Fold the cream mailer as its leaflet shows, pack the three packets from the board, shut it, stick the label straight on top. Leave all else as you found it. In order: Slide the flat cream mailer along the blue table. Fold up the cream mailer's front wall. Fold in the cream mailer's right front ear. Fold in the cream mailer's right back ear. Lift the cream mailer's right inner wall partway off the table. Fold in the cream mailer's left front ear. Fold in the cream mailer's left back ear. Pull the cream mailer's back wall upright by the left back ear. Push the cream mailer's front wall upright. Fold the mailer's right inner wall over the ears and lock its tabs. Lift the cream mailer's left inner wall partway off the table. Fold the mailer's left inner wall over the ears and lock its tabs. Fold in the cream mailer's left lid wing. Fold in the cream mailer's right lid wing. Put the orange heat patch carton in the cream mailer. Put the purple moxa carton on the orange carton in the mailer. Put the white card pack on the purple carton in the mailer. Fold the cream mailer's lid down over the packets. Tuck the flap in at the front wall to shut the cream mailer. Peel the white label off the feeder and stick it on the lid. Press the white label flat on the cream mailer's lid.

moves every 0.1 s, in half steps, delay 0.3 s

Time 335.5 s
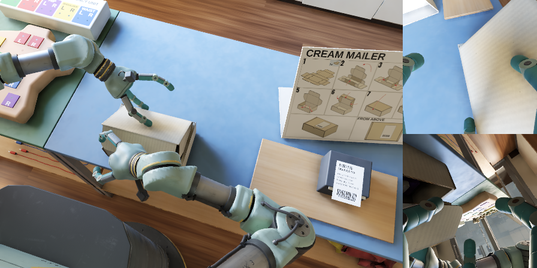C566 R440691319433564538427433485075t500453647i539522646m462522647e541665265 L465699359573560468484469406124t500567648i562464647m438464647e363649343

R513510528t500501499 Lt500506498
R511508522t500506499i489494498m509492498 L493510490511506501500t500502499
Rt500517498i477487494m520484494 Lt500500499
Rt500526495i471483490m526480490 L494508494t500499500
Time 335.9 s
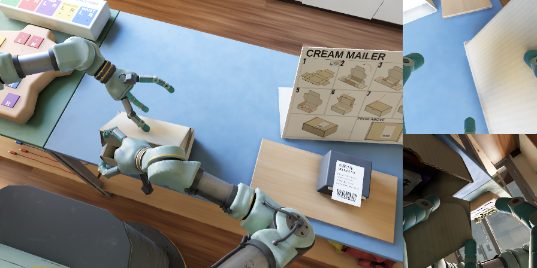C566 R442694324433564538427434483077t500449647i539522646m464525646e541666265 L465700358572562468483471406134t500581644i562464647m438464647e362649343

Rt500519496i486492495m512490495 Lt500498501
Rt500505500i503502502m496501502 Lt500497502
Rt500484504i523513508m477513508 Lt500496502
Rt500477505i523513507m477513507 Lt500495502
